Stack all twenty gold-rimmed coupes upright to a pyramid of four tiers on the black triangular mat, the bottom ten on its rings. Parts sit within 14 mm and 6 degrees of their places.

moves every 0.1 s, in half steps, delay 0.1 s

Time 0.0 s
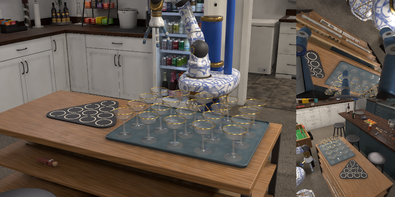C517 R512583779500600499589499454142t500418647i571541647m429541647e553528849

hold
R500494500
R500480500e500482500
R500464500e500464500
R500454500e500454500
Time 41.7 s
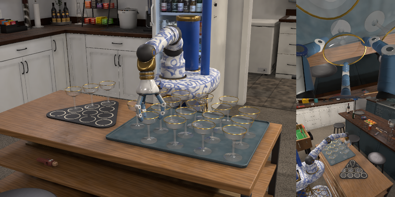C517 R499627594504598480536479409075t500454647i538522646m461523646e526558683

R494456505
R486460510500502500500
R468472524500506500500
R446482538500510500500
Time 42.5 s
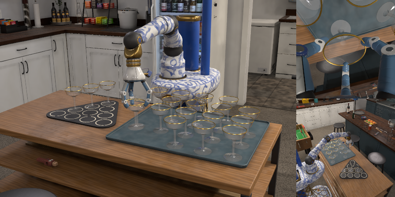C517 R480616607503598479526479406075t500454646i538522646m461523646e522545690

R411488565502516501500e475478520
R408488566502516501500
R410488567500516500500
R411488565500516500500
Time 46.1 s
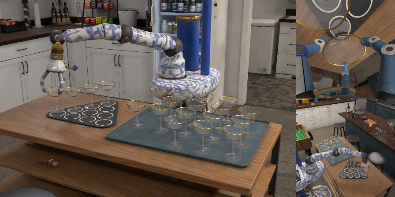C517 R385623676490598483469480407075t500454646i538521646m461522646e468561715

R500510500
R500510500
R500510500
R502508501
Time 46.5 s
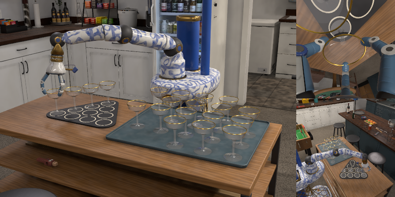C517 R385626676490598483469480407075t500454646i538521646m461522646e468561715

R501504503
R499500502
hold
R500500500
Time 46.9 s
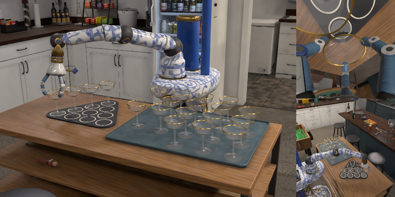C517 R385626677490598483469480407075t500454646i538521646m461522646e468561714

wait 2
Rt500510498i489493498m512491497
Rt500505499i495497499m505496499
Rt500500501i500501500m500501500
Rt500499500i501501500m499501500
Rt500499500i501501500m499501500
Rt500498500i502501500m499501500
Rt500497500i503502500m497502500
Rt500494500i507504500m494504500
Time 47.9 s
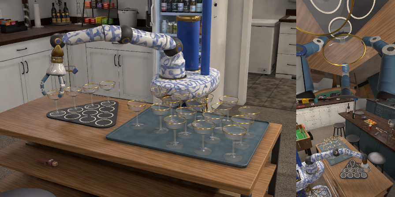C517 R385626676490598483469480407082t500450647i541523646m458524646e468561714

Rt500496500m495503500
hold
Rm499500500
R501486503
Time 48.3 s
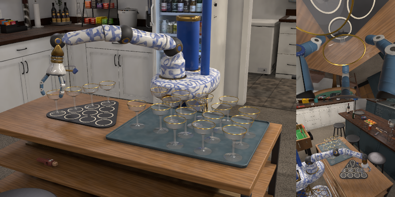C517 R385626676490598483469480407092t500446647i546526646m453527646e468561714

R503468503
R503454503
R504450499503500499500
R519462491503502499500
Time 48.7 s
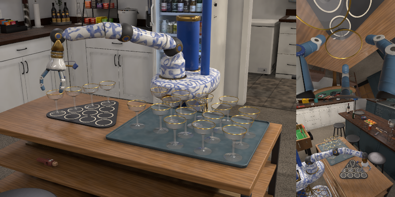C517 R386618677490598483469481407092t500446647i547526646m453527646e468559716

R541480481501504498500
R566486470501504498500e569444459
R582486465503506499500e582442452
R594486460503508499500e586444458
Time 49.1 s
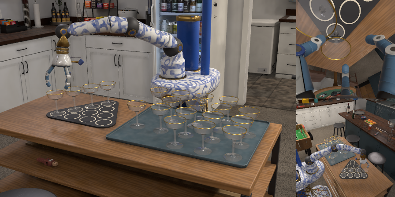C517 R398614671490598484466482408092t500446647i547526646m453527646e481548708

R599486457503508497500e585452468
R600486455505508497500e582460473
R598488455505506497500e578464478
R600488455503506497500e575470481
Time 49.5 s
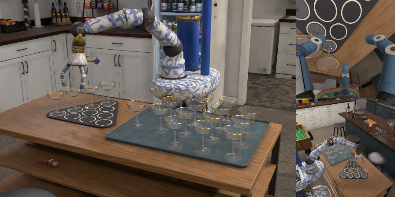C517 R420612662491599487461484409092t500446647i547526646m453527646e500538702

R600488455503508497500
R600488455503508497500
R598488455503506497500
R598490455503506497500
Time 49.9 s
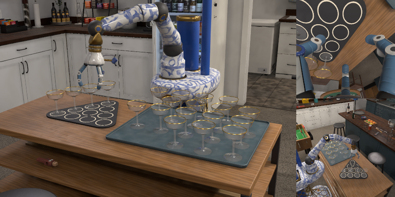C517 R441609652492599489456486411092t500446647i547526646m453527646e515532700

R599490457503508497500e563492492
R599490457503508497500e561494494
R600490455503506497500e556496494
R597498457503506497500e552502495
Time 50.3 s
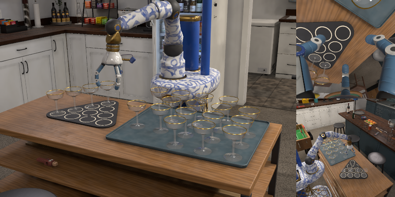C517 R463607643493599492451489414092t500446647i547526646m453527646e529530699

R597508457503508497500e550506494
R588524460503508497500e545512491
R575538467501506496500e538516486
R553544477501504496500
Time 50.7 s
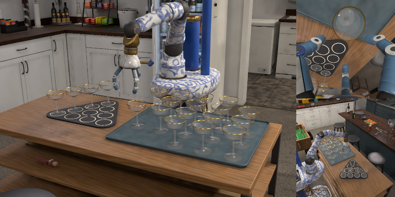C517 R482612635494600494446492416092t500446647i547526646m453527646e539533697

R531542489
R514528496
hold
hold
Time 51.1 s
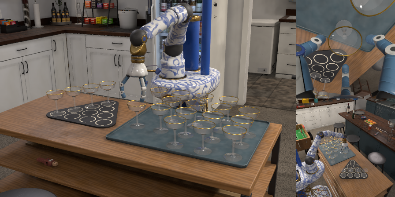C517 R486618633495600495445493417092t500446647i547526646m453527646e541535696

hold
R500518500500502500500t500499500i501501500m499501500
R501534498t500498500i502502500
R501536498
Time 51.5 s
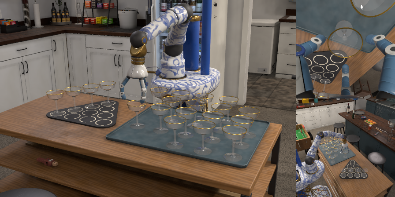C517 R486622633495600495444493417094t500445647i547527646m452527646e541536695

R498528499m499501500
R498520499
R498512499
hold
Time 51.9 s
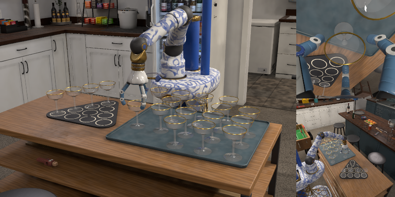C517 R486627633495600495444493417096t500444647i548528646m452528646e541538693

hold
R500500500
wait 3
Rt500506500i495497500m505497500
Rt500511500i490494500m510494500
Rt500511499i489493500m511494500
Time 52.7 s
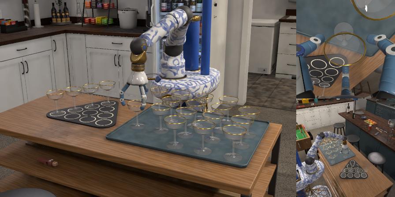C517 R486627633495600495444493417090t500447647i546527646m454526646e540538693

Rt500500499i498499500m502499500
Rt500503500i495497500m505497500
Rt500508499i490494498m510494498
Rt500511499i486492498m514492498
hold
R500488500m513493498
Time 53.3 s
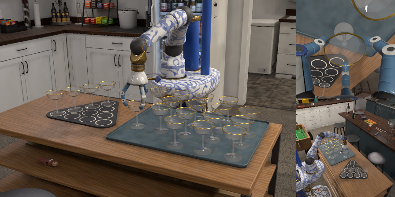C517 R486627633495600495444493417076t500453646i539523646m461522646e541538693

R500470500
R492462506500502500500
R476466511500508500500
R452474519500516500500e482500499
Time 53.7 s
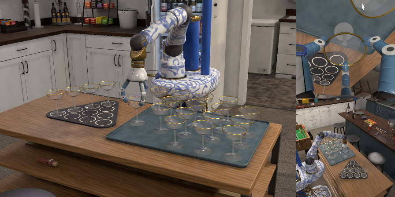C517 R485621633495600495443493418076t500453646i539523646m461522646e539536695

R428478530500524500500e470504495
R411480537500530500500
R400480540500532500500
R397480543500534500500
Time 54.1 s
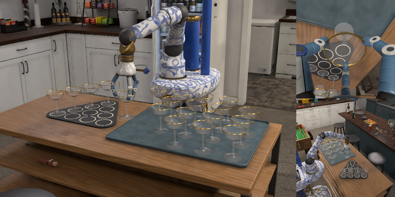C517 R469617640495600496429493430076t500453646i539523646m461522646e530536694

R397480543499534502500
R399480542499534502500e439520494
R399480542500534500500
R397482542500534500500
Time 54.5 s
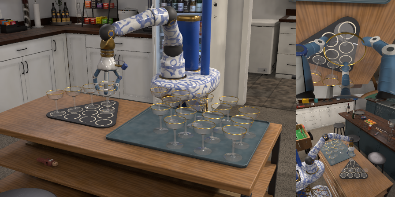C517 R446613649494600498414493450076t500453646i539523646m461523646e516540694

R397482543499534502500
R397486543499534502500
R397496542499532502500
R402512541499532502500
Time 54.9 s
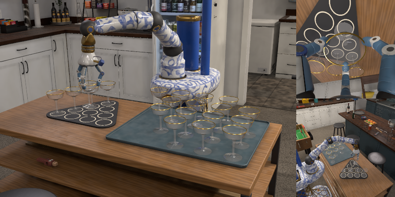C517 R424609658494600500404494474076t500454646i539523646m461523646e498547697

R414532536499530502500
R435544526499526502500
R462544515499518502500
R481530507497512501500
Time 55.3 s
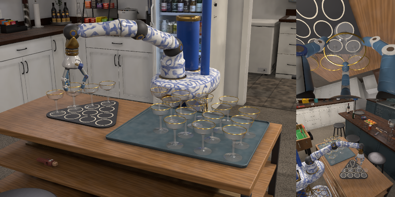C517 R407617665493600502400494494076t500454646i539523646m461523646e484557700

R495512503
hold
hold
R500498500
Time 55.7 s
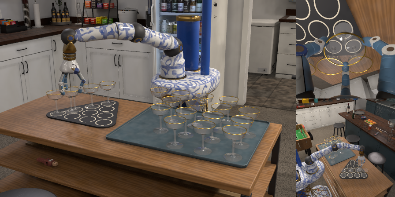C517 R406619666493600501400493498076t500454646i539523646m461523646e484557700

R500500500
R499506502
R499510502502500501500e500512492
R499510502
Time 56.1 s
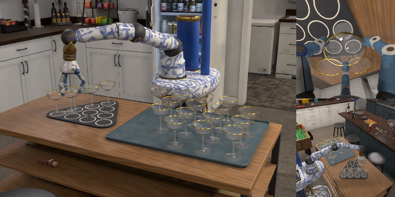C517 R406621666493600501400493498076t500454646i539523646m461523646e484558700

R499510502
R499510502501500498500
R499510502
R499510502
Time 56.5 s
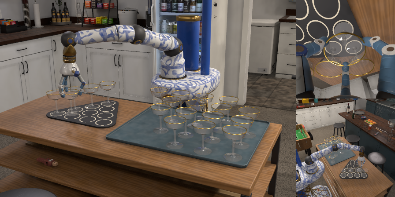C517 R405623666494600502400494498076t500454646i539523646m461523646e483560699

R502510501
R502510501
R500508500
R500506500
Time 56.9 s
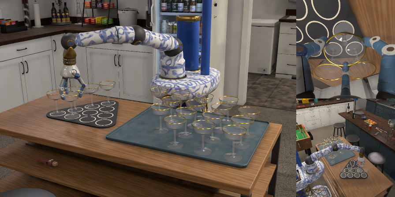C517 R406626666494600502400494498076t500454646i539523646m461523646e484561699

hold
R500500500
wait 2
R499500502t500506499i492495499m508495499
Rt500502500i498499500m502499500
R500500500t500499500i501500500m499500500
Rt500499500i501501500m499501500
